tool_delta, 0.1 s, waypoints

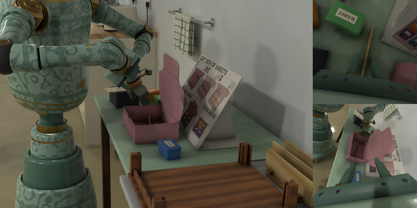R -77 355 1403, 23 55 80, 57 -75 35, 56. L -31 605 1868, 42 89 20, 42 0 -91, 32. Base. Camera 1412, 0 30 95, 100 -1 0

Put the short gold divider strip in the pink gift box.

R500500499500499501500 L499500502500500499500 B500500500
